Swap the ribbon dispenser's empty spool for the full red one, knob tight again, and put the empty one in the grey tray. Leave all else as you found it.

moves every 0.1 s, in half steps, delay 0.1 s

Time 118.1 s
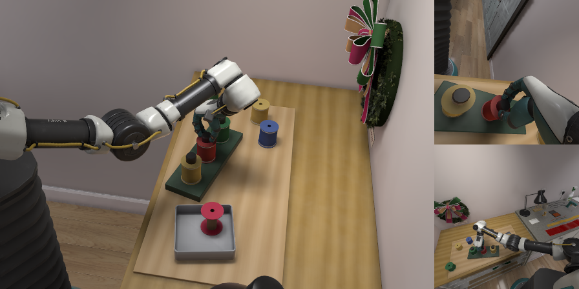C543 R502734519500600500428500570021t515528624i524565625m507564625r490540561l479539555e454688466

R496496499500564500500t503528490i498487496m499487495l500501498
R496496499500584500500t503530489r500501497l500501498
R494496500500596500500t503533487i498485495m500485493l500501498
R494496500501606499500t503531487i498485495r500501498
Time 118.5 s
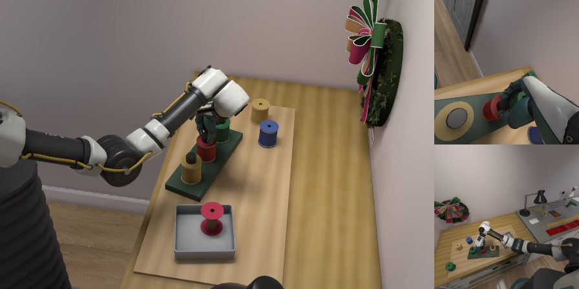C543 R502734519500600500466500594021t515528624i524565625m507564625r490541558l479540553e449700458

R494496500501612499500t504530488m499485493l500501499
R494496500500614500500i497486496r500501499
R496496502500614500500
R496496502499614499500
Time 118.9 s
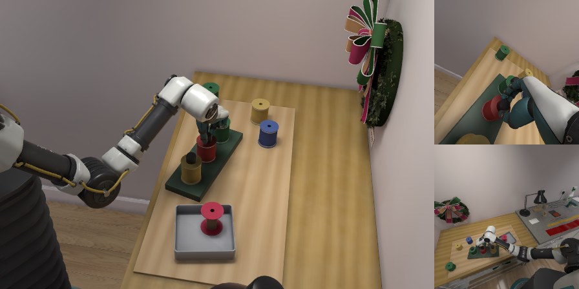C543 R502734519499600500540500592021t514529624i524565625m507564625r490542557l478541551e436714453

R496496502499614499500t504529489r499501499
R496496502499614499500t504528490m499486494
R496496502499614499500
R496496502499614499500t504527490i498487495
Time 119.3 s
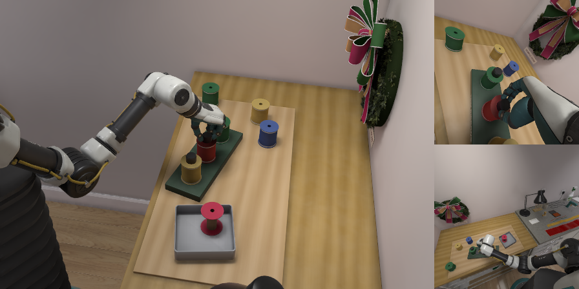C543 R502734519500600501593500537021t514529624i524565626m506564625r490542556l478541551e422717463

R496496502497612500500
R496496502497614500500
R496496502497614500500t504530488i497485495m500484493
R496496502499610499500t504532487i497484495
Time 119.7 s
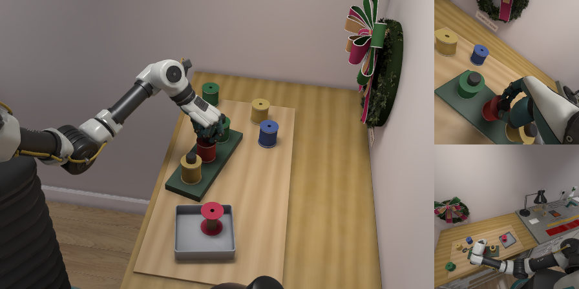C543 R502735519500600501593500462021t515529624i524565625m506564625r489543556l478541551e420709475

R497496500500602500500m499483492
R497496500499588501500
R496496499499568501500t507532487
R494496497499538501500t509531488
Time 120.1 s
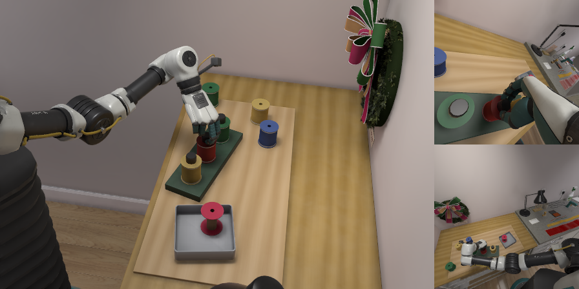C543 R502735519500600500551500414021t511529624i524564625m506565625r489543556l478541551e429694485

R494496497500516500500
Rt512529489i497486496m500483493
Rt513528490i497487496m500484493
Rt512526491i497488496m499485494
Rt506513497i498494498m499492497
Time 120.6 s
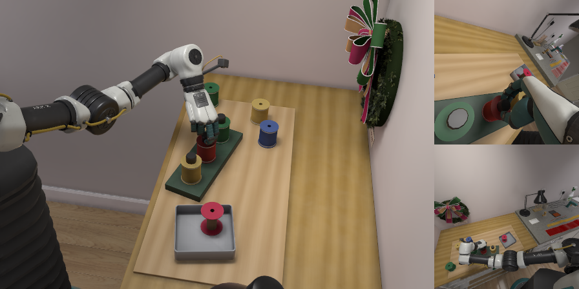C543 R502735519501600500541500409020t509529624i525564625m507565625r489543556l478541551e432688487

Rt499500500i500500499m499500500
R496496499500502500500t500498500i500502500m500502500
Rt500496500i500504500m500504500
R496496499500502500500t502489500i500511501m500511500r500499502l500499502
R497496500500502500500t504489500i499513500r500499504l501497503
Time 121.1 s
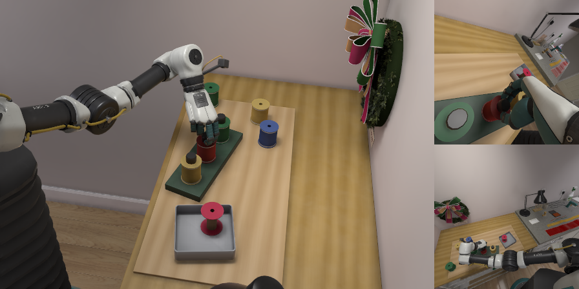C543 R502735519501600500540500408026t509526624i525567625m506567625r489543556l478541551e433687487

R497492500500496500500t505494500i499507500m500506500r501497505l501498505
R497484500500488500500r500499506
R497478500500476500500
R497470500500468500500t501499501r500501503l500500502
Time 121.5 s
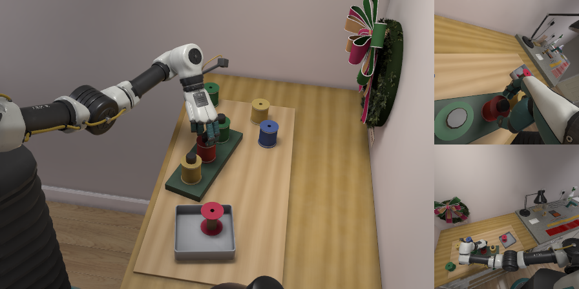C543 R502734519500600500543500410045t514517624i524577625m506577626r490540562l479539556e432688487

R494468497501464499500t501487501i500512500m500512500r500500502
R491466495505464494500t501480500i500520500m500520500r500500502l500500502
R488468492510464493500l501500502
R485470489512466490500
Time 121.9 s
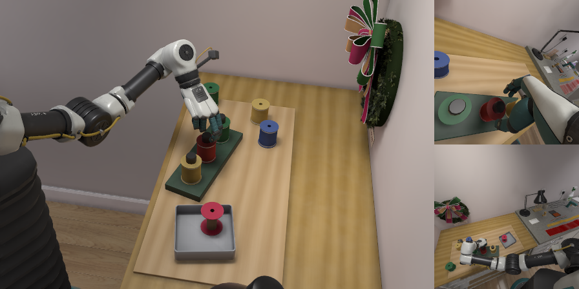C543 R501728519501600502562501422068t515505625i524589626m506588626r490540565l478539558e427696484

R484470488514466488500
R483470486514466488500
R484468488514466488500
R484470488514468488500
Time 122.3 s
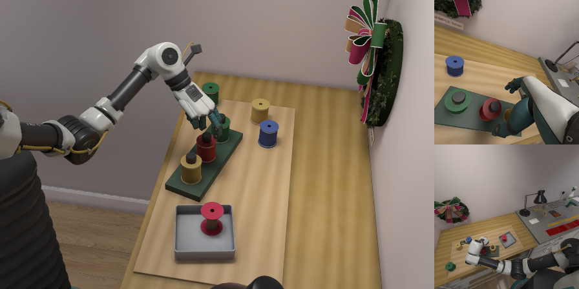C543 R499723517507599512579502439085t515497624i524597625m506597626r490540566l479539560e420706479

R485472489512472490500
R488478492511476491500
R491484495505484494500
R494492497503492497500
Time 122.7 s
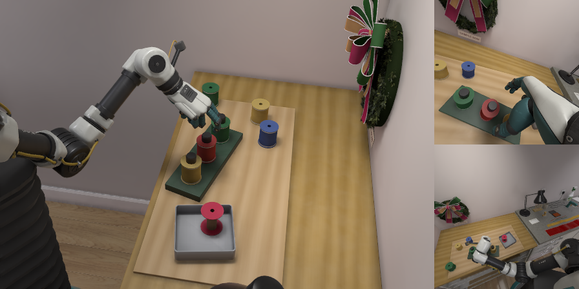C543 R497718515510597521589501454085t515496624i524597625m506597626r490540566l479539560e414712475

R497494500
hold
hold
hold
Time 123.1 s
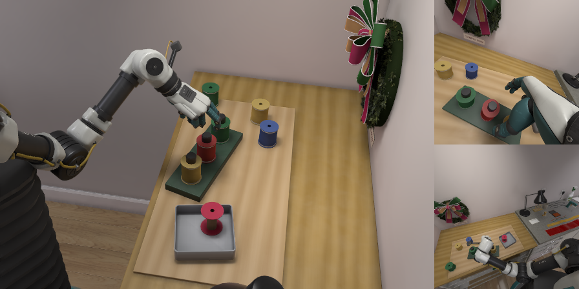C543 R497717515511597524591500460085t515496624i524597625m506597626r490540566l479539560e414713474

hold
hold
hold
hold
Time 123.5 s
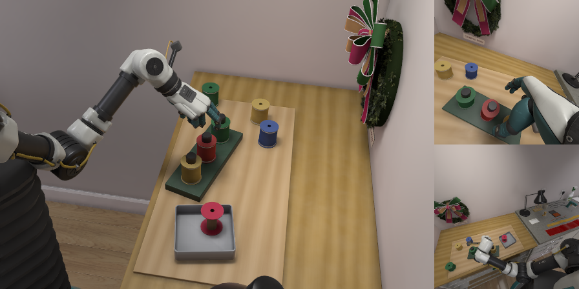C543 R497717515511597524591500459085t515496624i524597625m506597626r490540566l479539560e414713474

hold
hold
hold
hold
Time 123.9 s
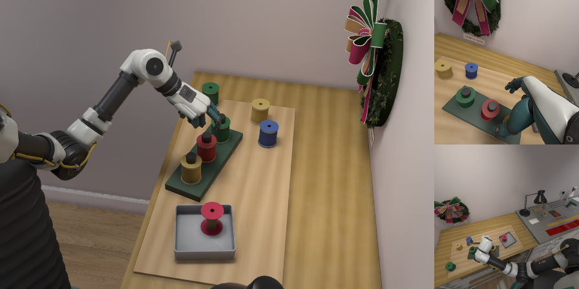C543 R497717515511597524591500459085t515496624i524597625m506597626r490540566l479539560e414713474

done
